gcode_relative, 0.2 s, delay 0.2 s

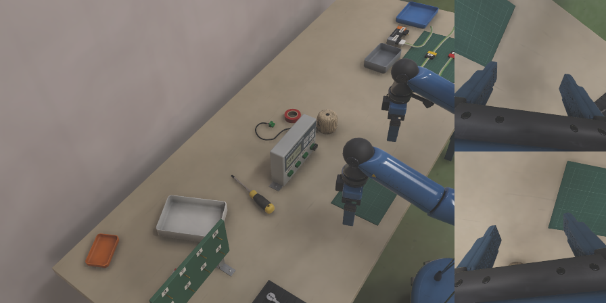R 430 -254 132, 0 0 -100, 0 100 0, 94. L 523 98 132, 0 0 -100, 0 100 0, 94. Base. Camera 511 927 1218, 28 -64 -72, -95 -30 -11

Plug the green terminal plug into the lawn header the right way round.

M100 (base) 10.4 -29.3 6.5
